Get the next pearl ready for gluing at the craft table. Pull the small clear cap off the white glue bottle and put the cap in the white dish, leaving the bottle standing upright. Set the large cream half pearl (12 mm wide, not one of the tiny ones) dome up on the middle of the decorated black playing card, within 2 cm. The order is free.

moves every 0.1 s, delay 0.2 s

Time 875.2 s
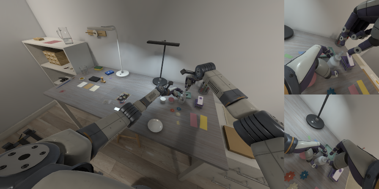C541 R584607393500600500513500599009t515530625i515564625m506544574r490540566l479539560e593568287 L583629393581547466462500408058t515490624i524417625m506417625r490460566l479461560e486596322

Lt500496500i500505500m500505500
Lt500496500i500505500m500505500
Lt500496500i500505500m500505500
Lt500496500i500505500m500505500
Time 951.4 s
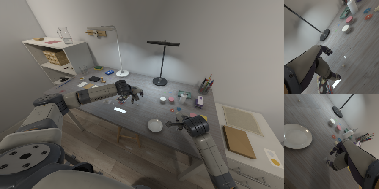C541 R558635329506600503508497600012t515527624i516566625m506544575r490540566l479539560e586629240 L491627384497598518433512427085t516504624i524403626m506403625r490460566l478461560e402579320

R500501501500502502500
R500501500500501501500
hold
hold
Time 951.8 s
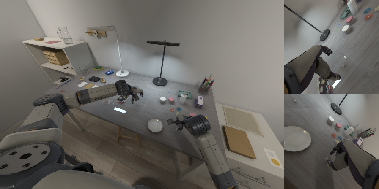C541 R558636330501600501513499599012t515527624i516566625m506544575r490540566l479539560e586629241 L491627384497598518433512427085t516504624i524403626m506403625r490460566l478461560e402579320

R500505500
R499511500
R499515500
R500514499
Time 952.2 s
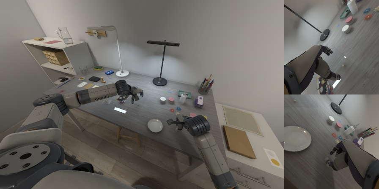C541 R558637330500600501513499599012t515527624i516566625m506544575r490540566l479539560e585629240 L491627384497598518433512427085t516504624i524403626m506403625r490460566l478461560e402579320

R500508500
R500503500
hold
Rt500505500i500497500
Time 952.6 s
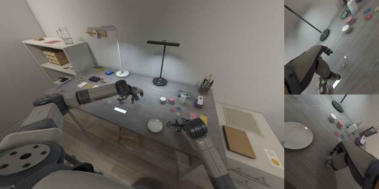C541 R557642329500600500513500599012t515527624i516566625m506544575r490540566l479539560e585630238 L491627384497598518433512427085t516504624i524403626m506403625r490460566l478461560e402579320

hold
Ri500497500
Rt500504500i500496500
Rt500504500
Rt500504500i500496500
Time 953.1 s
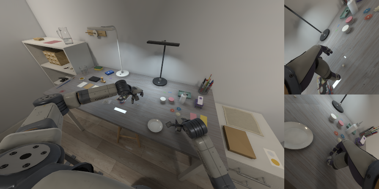C541 R557642329500600500513499599007t515532624i516563625m506544575r490540566l479539560e585630237 L491627384497598518433512427085t516504624i524403626m506403625r490460566l478461560e402579320

Rt500504500i500496500
Rt499504500i500496500
Rt500501500i500499500
Rt501505498i501495498m500500498r500500499l500500499
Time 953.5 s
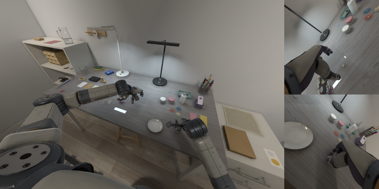C541 R557642329500600500513499599001t515536624i516559625m506544575r490540566l479539560e585630237 L491627384497598518433512427085t516504624i524403626m506403625r490460566l478461560e402579320

Rt501509496i501491496m500500497r500500497l500500497
Rt501511496i502490496
Ri502490497m500500497r500500497l501500497
Rm500500497r500500497l501501498
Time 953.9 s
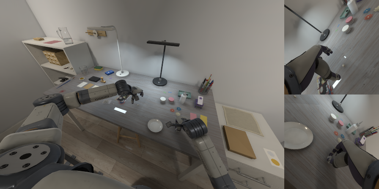C541 R557642329500600500513499599000t516537624i516558625m506544573r490540565l479539559e585630238 L491627384497598518433512427085t516504624i524403626m506403625r490460566l478461560e402579320

Rm500500497r500500497l501501498
Rm500500497r500500497l500500498
hold
Rm500500497r500500497l500500498
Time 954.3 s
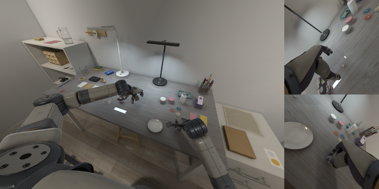C541 R557642329500600500513499599000t515537624i517558625m506544569r490540561l479540555e585630237 L491627384497598518433512427085t516504624i524403626m506403625r490460566l478461560e402579320

R500499500
R500497500m500500497r500501498l500501498
R500492500
R500485500m500500497r499501499
R497479501
